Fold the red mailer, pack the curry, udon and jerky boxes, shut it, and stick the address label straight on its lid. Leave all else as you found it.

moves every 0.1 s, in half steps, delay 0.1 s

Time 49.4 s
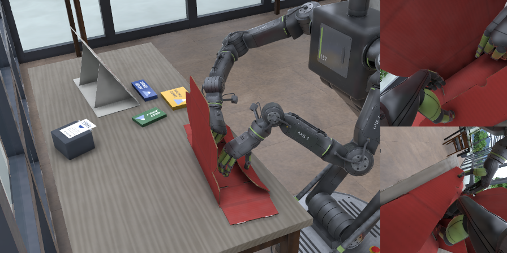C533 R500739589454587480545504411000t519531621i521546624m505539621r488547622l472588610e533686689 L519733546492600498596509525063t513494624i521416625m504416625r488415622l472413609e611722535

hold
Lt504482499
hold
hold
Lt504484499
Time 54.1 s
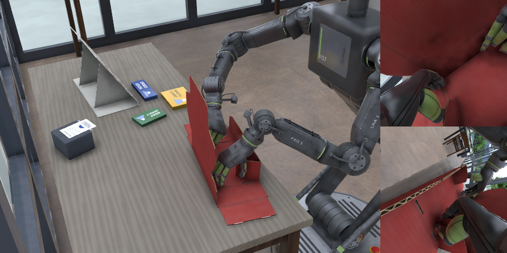C533 R499739589454587481545504411000t520531621i521546624m505538621r488547622l472588610e533686689 L516737543500600500598500522060t514491624i521416625m504416625r488415622l472413609e607719533

L507502520e503498493
L504504512
L502502507t501501500
hold
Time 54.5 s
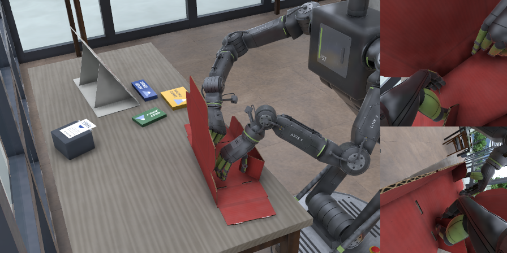C533 R499739589454587481545504411000t520531621i521546624m505538621r488547622l472588610e533686689 L518737547500600500598500522059t515490625i521416625m504415626r488415622l472413609e608719533

hold
hold
hold
L499500497
L493498484
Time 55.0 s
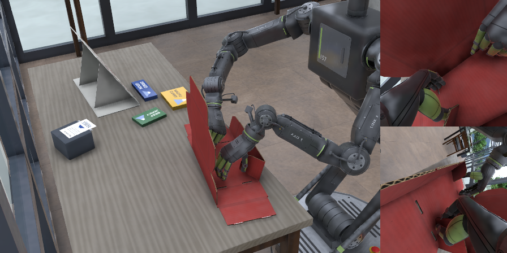C533 R499739589454587481545504411000t520531621i521546624m505538621r488547622l472588610e533686689 L518737548500600500598500522059t515490625i521416625m504415626r488415622l472413609e608719533

L490498466t501501499m500500499
L494498450
L500498440
L501506427
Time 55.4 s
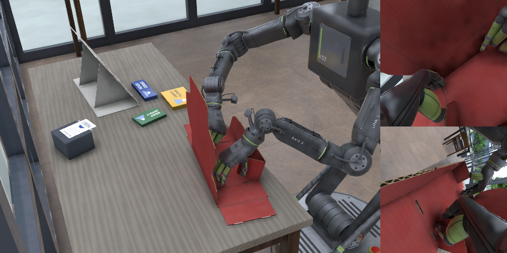C533 R499739589454587481545504411000t520531621i521546624m505538621r488547622l472588610e533686689 L517737540501600500598499522060t516491624i521416625m504416625r488415622l472413609e608718530

L500516425
L498512450t499500501
L499504480
hold
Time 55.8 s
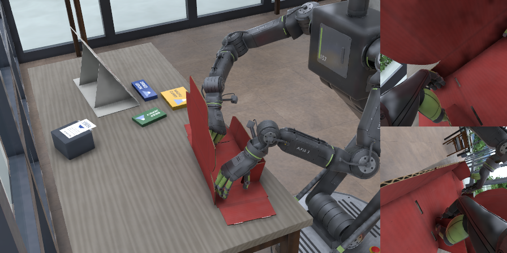C533 R499739589454587481545504411000t520531621i521546624m505538621r488547622l472588610e533686689 L517739527501600500598499522060t515491624i521416625m504416625r488415622l472413609e611716524

Lm500500501
hold
hold
L499500502
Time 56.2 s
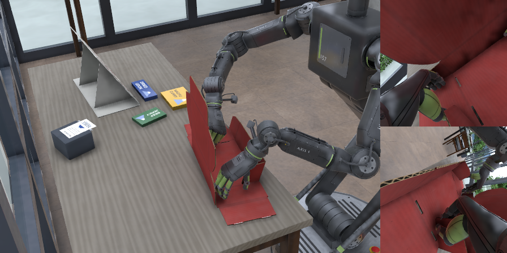C533 R499739589454587481545504411000t520531621i521546624m505538621r488547622l472588610e533686689 L517739527500600500598500522060t515491625i521416625m504416626r488415622l472413609e611716524

hold
L499500502
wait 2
L497504437512516503500
L492506379521532506500
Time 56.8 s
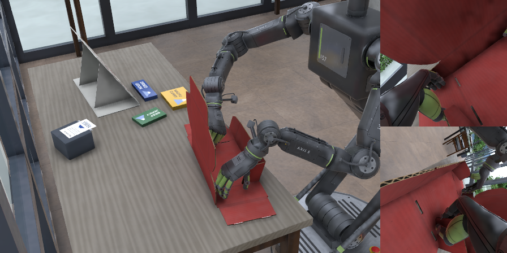C533 R499739589454587481545504411000t520531621i521546624m505538621r488547622l472588610e533686689 L517739528500600500598500522060t515491625i521416625m504416626r488415622l472413609e611716524

L468506380523536511500
L440506423522534511500
L434504476516524508500
L446500532
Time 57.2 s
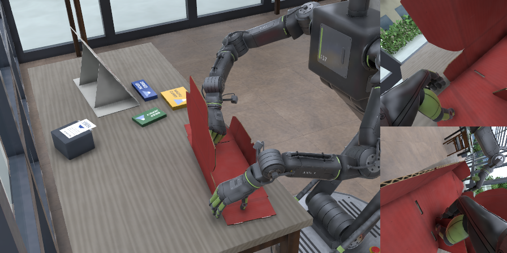C533 R499739589454587481545504411000t520531621i521546624m505538621r488547622l472588610e533686689 L511740507497599516600503498060t515491625i521416625m504416626r488415622l473413609e607707515

L483502558497502501500
R508534507 L531500542491500501500
L564502523490502498500
L572502518490508498500
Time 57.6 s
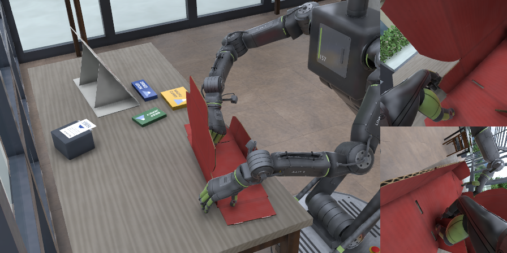C533 R499739589454587481545504411000t520531621i521546624m505538621r488547622l472588610e533686689 L507740514496598517600505493060t515491625i521416625m504416626r488415622l473413609e605708517

L565500526494514500500
L556500537497516501500
L539496541501520503500i500502500
L519490533503522503500i500503500
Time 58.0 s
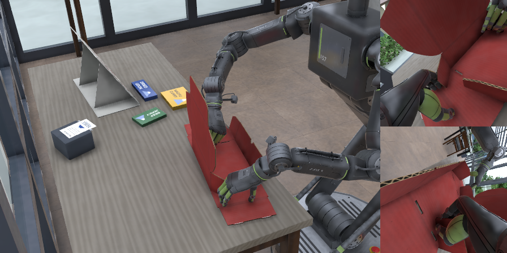C533 R499739589454587481545504411000t520531621i521546624m505538621r488547622l472588610e533686689 L523741521497599512598506483061t515491625i521414625m504416626r488415622l473413609e620714515

L506486524506522502500
L502486522504522501500
L500486526501520503500i501501500
L499484525499518504500
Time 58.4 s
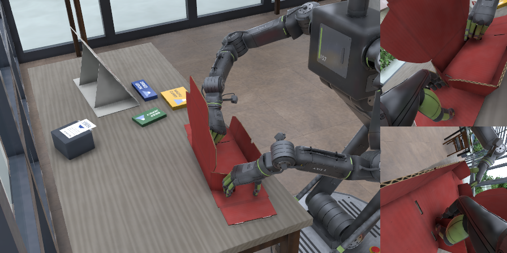C533 R499739589454587481545504411000t520531621i521546624m505538621r488547622l472588610e533686689 L524739526497599515595508469059t515491625i520417625m504416626r488415622l473413609e619713514

L496484526499518502500i502499500
L492486527501518503500i502497500
L491488522501514503500i502495500
Li503492500
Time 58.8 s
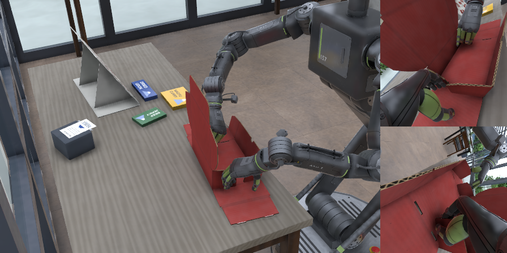C533 R499739589454587481545504411000t520531621i521545624m505538621r488547622l472588610e533686689 L524736530497599514590509458057t515491625i519422625m504416626r488415622l473413609e617712514

Li504490500
L496498516502504501500i504488500
Li504487500
Li505486499m500500499
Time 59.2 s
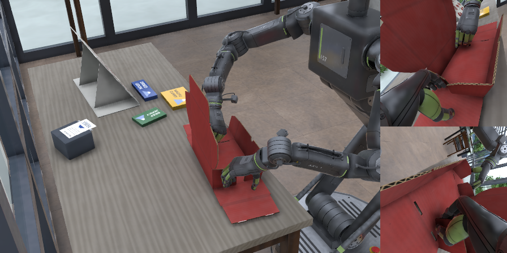C533 R500739589454587481545504411000t520531621i521545624m505538620r488547622l472588610e533685689 L524735530497599515589510456057t515491625i519423625m504416626r488415622l473413609e617711514

L495496513i505485499
L498496493i505485499
L505496472i505484499
L524496456494500500500
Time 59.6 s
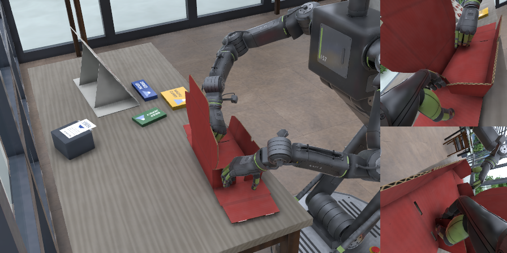C533 R500739589454587481545504411000t520531621i521545624m505538620r488547622l472588610e533686689 L524735530497599515589510455059t515491625i521417625m504416625r488415622l473413609e617711513

L546496449488496497500i500499500
L544492438483496495500i497508501
L525488430479498494500i496509501
L507490449483498495500i498507500
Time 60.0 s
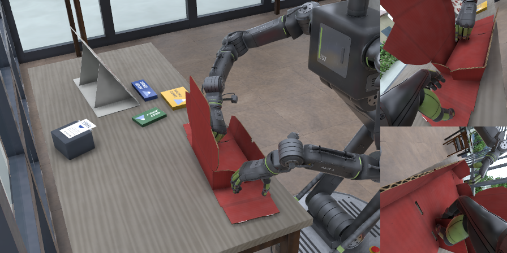C533 R500739590454587481545504411000t519531621i521545624m505538621r488547622l472588610e533686689 L532734519498600508590505456064t515491625i523409625m504416625r488415622l473413609e624709508

L499496480493500497500i499503500
hold
hold
hold
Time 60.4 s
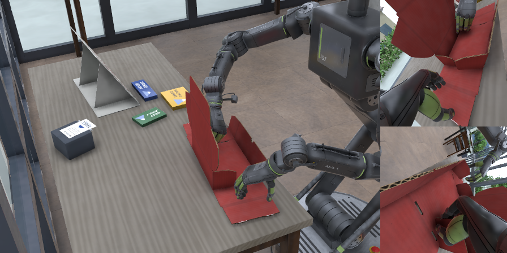C533 R500739590454587481545504411000t519531621i521545624m505538621r488547622l472588610e533686689 L533733512500600500590500456060t515491625i521415625m504416625r488415622l473413609e624706505

Lt500504500i499495501m500509498r500504499
Lt500511500i497488501m500526485r500519492l502513500
Lt500517499i495486499m501535467r501540472l505538489
Lt500516498i495486497m502528457r502537456l506545468
Lt500510498m502513468r501521457l503529454
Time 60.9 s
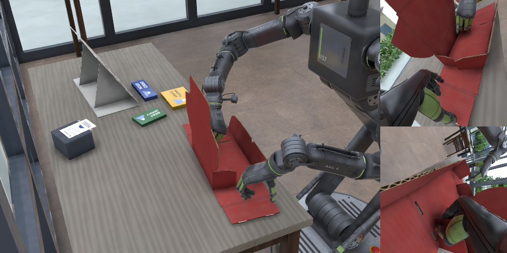C533 R500739590454587481545504411000t519531621i521545624m505538621r488547622l472588610e533686689 L533733512500600500590500456064t515505624i517402625m505449599r489448602l476443604e624706505

Li499495499r500505476l501508467
Lm500501495r501501491l500500483
Lm500500498
Lr501500498l501500498
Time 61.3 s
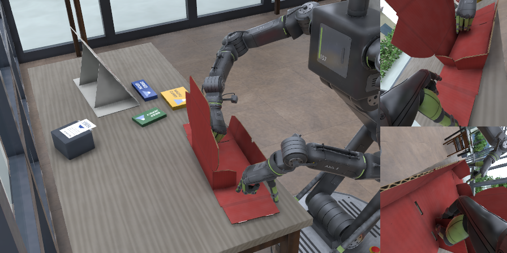C533 R500739590454587481545504411000t519531621i521545624m505538621r488547622l472588610e533686689 L533733512500600500590500456071t515512623i515394624m506457575r490460568l478461562e624706505

Lt500496501i500502501l501499499
L498502495499502502500t501485501i500511502
L496506488496504505500t501484498i500511501l500500499
L495510481492508510500t500487494i500513497
L494512478491512512500t500489488i500511491
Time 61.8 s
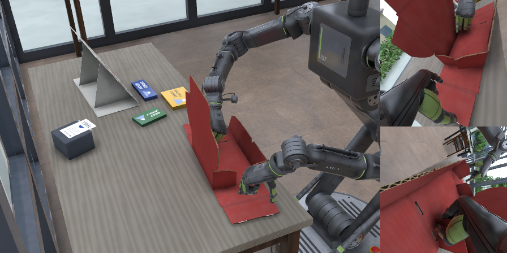C533 R500739590454587481545504411000t519531621i521545624m505538621r488547622l472588610e533686689 L533733511498600499589501455053t515499624i515405626m506456574r490460566l479461560e624706505

L494514478490512513500t501489486i501514483
L494516478490512513500t500495491
L494518478490512513500t500496494i500503492
L495520481489512513500t499498499i499500501
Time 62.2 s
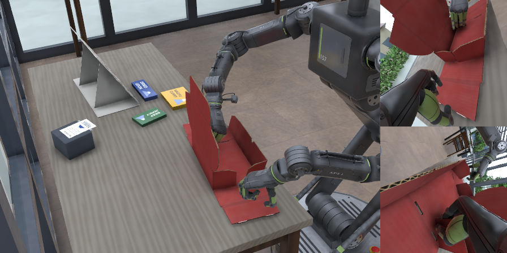C533 R500739590454587481545504411000t519531621i521545624m505538621r488547622l472588610e533686689 L532736506488599493584506447031t516485609i516422609m506456574r490460566l479461560e627707505

L496524483489512513500t500500499i500499500
L497526486490514513500t500498500i500503498m500500499r500500499
L497528490490514513500t500494499i501507496m500500497r500500497l500500498
L498530493490512513500t500500499i500500499m500500499r500500499l500500499
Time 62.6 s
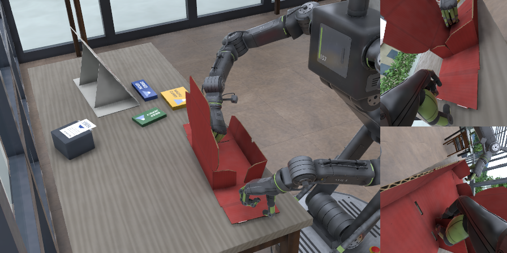C533 R500739590454587481545504411000t519531621i521545624m505538621r488547622l472588610e533686689 L531741502478597487578510438029t516484607i516423608m506456574r490460566l479461560e630708505

L499524497491510512500i500498501m500500501r500500501l500500501
L498514499495506507500
L497508501497502503500
hold
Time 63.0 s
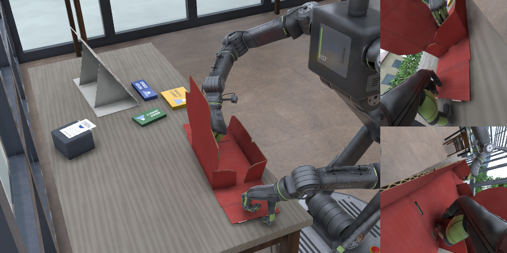C533 R500739590454587481545504411000t519531621i521545624m505538621r488547622l472588610e533686689 L530745501469593483572512432028t516483607i516423607m506456574r490460566l478461560e632710507

hold
hold
L498504499
L497506501t501500500
L497508501
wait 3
L498508506t501501500
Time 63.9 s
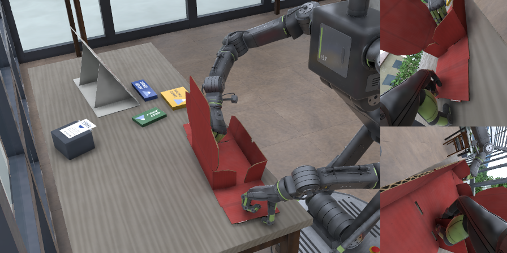C533 R500739590454587481545504411000t519531621i521545624m505538621r488547622l472588610e533686689 L530746501468593482572511432028t515483607i516423607m506456574r490460566l478461560e632710507

L496508511
L493506517503502499500t502501500
L494506519
L495506513
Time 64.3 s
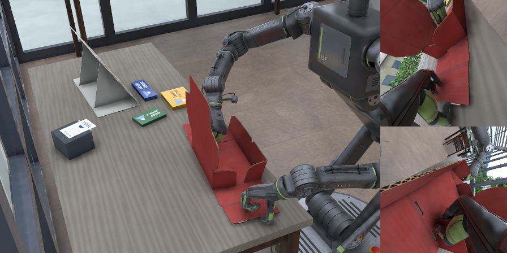C533 R500739590454587481545504411000t519531621i521545624m505538621r488547622l472588610e533686689 L530746503469593483572511431029t515484607i516423607m506456574r490460566l478461560e632710507

Lt503500500
hold
L499508504
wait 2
L497508507
L496508511t503500500
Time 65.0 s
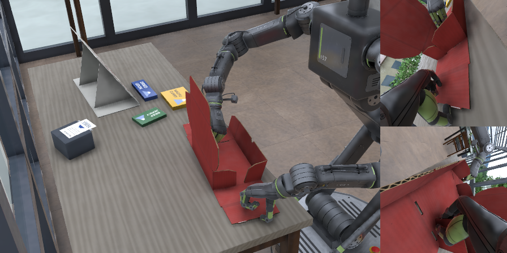C533 R500739590454587481545504411000t519531621i521545624m505538621r488547622l472588610e533686689 L530746504468593483572511431029t515484607i516423607m506456574r490460566l478461560e632711508

L496508511
Lt504500500
L496508509
Lt504499500
hold
L496506509502498501500t505498499
L496504509
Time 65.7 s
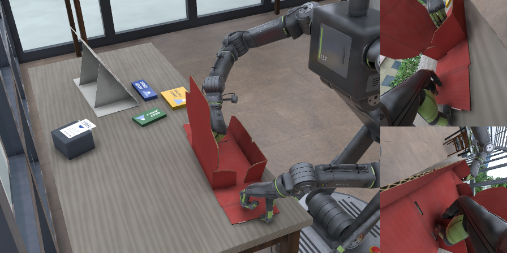C533 R500739590454587481545504411000t519531621i521545624m505538621r488547622l472588610e533686689 L529746505468593482572511431030t515485607i516423607m506456574r490460566l478461560e632711508

L496496511
L496486511t505498499
L495474513
L494464515t504497498
